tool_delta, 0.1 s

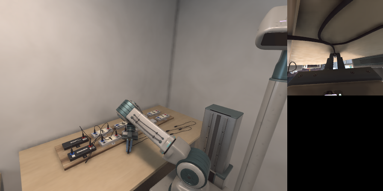R -74 630 769, -3 65 -76, 100 0 -4, 11. Base. Camera 646, 1 30 96, 100 -4 0

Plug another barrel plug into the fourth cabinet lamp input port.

R485498482498508499489 B500500500
